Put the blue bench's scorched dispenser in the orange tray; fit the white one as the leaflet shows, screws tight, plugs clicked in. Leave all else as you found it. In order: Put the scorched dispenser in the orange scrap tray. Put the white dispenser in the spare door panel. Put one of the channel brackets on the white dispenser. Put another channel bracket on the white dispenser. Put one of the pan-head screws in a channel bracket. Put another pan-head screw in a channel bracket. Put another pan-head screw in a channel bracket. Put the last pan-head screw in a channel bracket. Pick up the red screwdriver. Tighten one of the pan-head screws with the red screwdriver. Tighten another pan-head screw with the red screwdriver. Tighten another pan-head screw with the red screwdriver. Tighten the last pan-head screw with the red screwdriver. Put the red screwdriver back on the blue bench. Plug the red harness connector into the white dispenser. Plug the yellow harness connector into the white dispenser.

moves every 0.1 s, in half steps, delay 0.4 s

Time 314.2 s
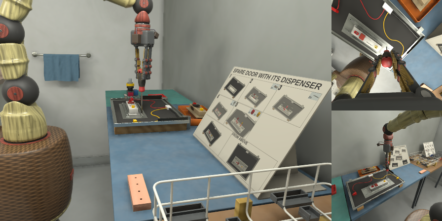C514 R479530514499600500576501435030e380440493

R500496500500380500500
R498496500500380500500
R498496500500378500500
R496496499500378500500
R498496498500380500500
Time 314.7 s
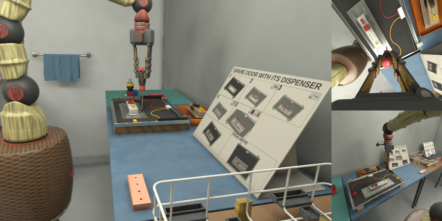C514 R479529515500600500599500486030e379440493

R498496498500380500500
R498496498500378500500
R496496499500378500500
R496496499500378500500
R496496497500380500500
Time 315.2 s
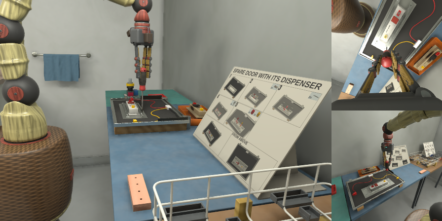C514 R479529515500600500560500580030e379440493

R497498495500380500500
R497498495500378500500
R496496497500378500500
R496496497500378500500
R496496497500380500500
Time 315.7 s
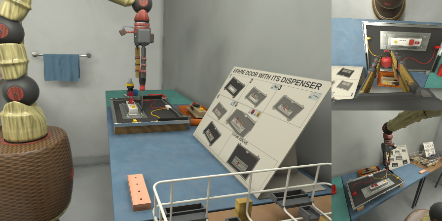C514 R479529515500600500459500591030e379440493

R497496495500380498500
R499496496500378498500
R499496496500378500500
R499498496500386500500
R498504498500426500500
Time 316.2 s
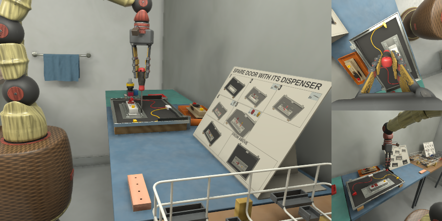C514 R478529515499600500400499507030e378440493

R498508498500478500500
R498506498500542500500
R498500500502592500500
R498500500502616500500
R498500500500622500500
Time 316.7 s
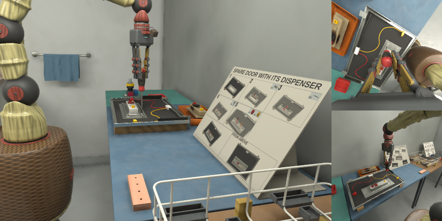C514 R478530514500600500429500429030e378440492

R498500500502622500500
R498500500502622498500
R498500500502622498500
R500500500502622498500
R500500500502622498500
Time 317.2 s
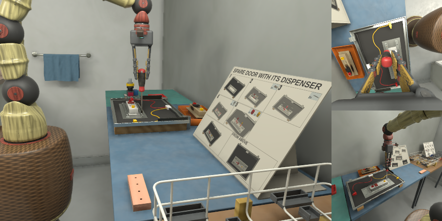C514 R478530515500600499400500505030e379440493

R500500500502622498500
R500500500502622498500
R500500498502622498500
R500500498502622498500
R500500498502622498500
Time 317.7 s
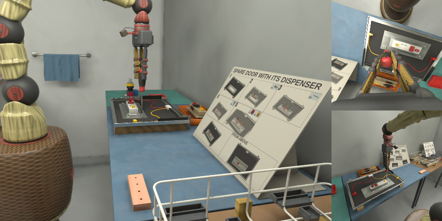C514 R479530515500600499457501590030e379440493

R500500498503622496500
R500500498503622496500
R498500498503622496500
R500500498503620496500
R500500498501620496500
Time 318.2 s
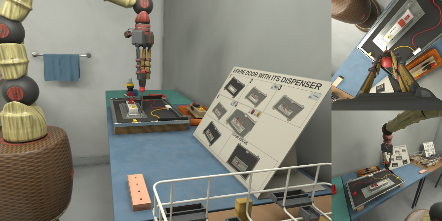C514 R479530515499600499559501581030e380440493

R501500496500622498500
R499500496501622496500
R499500496501614496500
R498500498501574496500
R498500498500532498500
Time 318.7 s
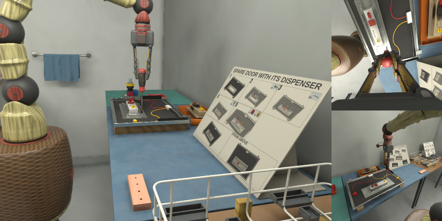C514 R479530515499600499599501488030e380440493

hold
hold
R498494498
R498488498500492498500
R500488498500452498500
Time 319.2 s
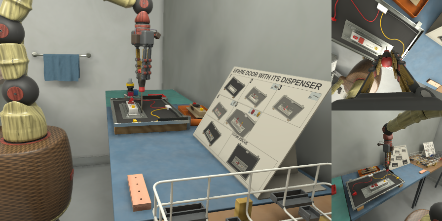C514 R479530514499600500571501430030e380440493

R500490498502408498500
R498494498502384500500
R498496498500380500500
R498496500500378500500
R498496500500378500500
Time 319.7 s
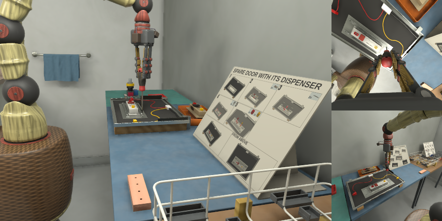C514 R479529515500600500585500447030e379440493

R498496500500378500500
R496498497500380500500
R496496499500380500500
R496496499500380500500
R496496499500378500500
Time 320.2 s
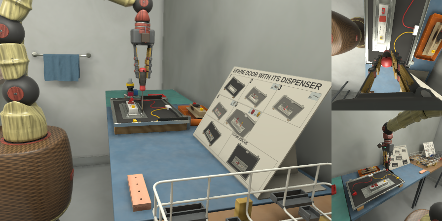C514 R479529515500600500588500548030e379440493

R496496497500378500500
R496496497500378500500
R496496497500380500500
R496498497500380500500
R499496496500378500500
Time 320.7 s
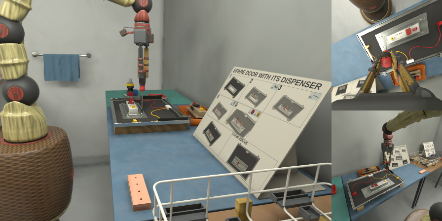C514 R479529515500600500500500600030e379440493

R499496496500378500500
R499496496500378500500
R497498495500380500500
R497496495500380500500
R497496495500378500500
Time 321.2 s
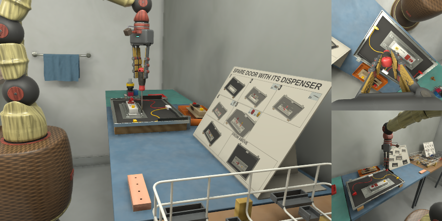C514 R479529515500600500412500548030e378440493

R499496496500386500500
R498504498500426500500
R498508498500478500500
R498506500500542500500
R498500500502590498500
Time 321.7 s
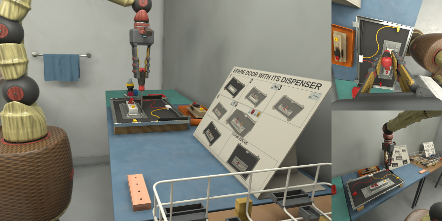C514 R478529514500600500416500446030e378440493

R498500500502616498500
R498500500502622500500
R500500500502622500500
R498500500502620500500
R498500500502620498500
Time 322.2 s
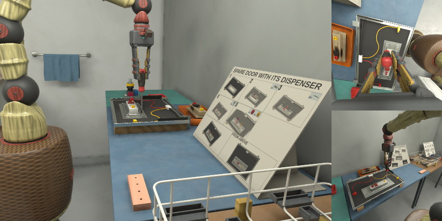C514 R478530515500600499407500463030e379440493

R498500500502622498500
R500500500502622498500
R500500500502622498500
R500500500502622498500
R500500500502622498500
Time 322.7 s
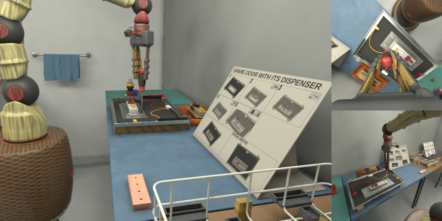C514 R478530515500600499423500564030e379440493

R500500498502620498500
R500500498502620498500
R500500498503622496500
R500500498503622496500
R500500498503622496500
